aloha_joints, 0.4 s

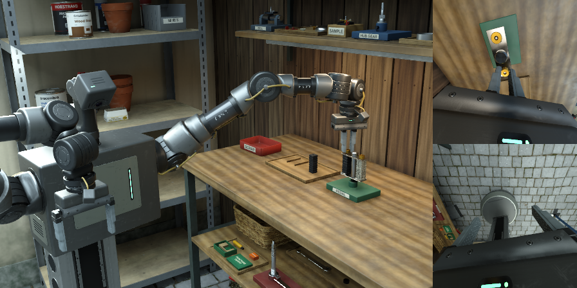R joints 138 29 -94 131 -74 44 -162, 351 -163 155, 0 0 -100, 0 -100 0, 110. L joints -36 138 -31 47 -43 76 -128, 403 777 154, 0 0 -100, -60 -80 0, 17. Torso joints 562. Base. Camera 1298 -552 679, -73 61 -30, 65 76 -4
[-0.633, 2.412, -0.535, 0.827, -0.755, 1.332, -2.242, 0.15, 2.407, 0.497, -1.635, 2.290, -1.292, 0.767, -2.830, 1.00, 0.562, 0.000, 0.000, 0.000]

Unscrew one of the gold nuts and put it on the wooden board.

[-0.787, 2.392, -0.466, 0.607, -1.095, 1.443, -1.597, 0.00, 2.408, 0.499, -1.634, 2.291, -1.293, 0.769, -2.830, 1.00, 0.561, 0.000, 0.000, 0.000]
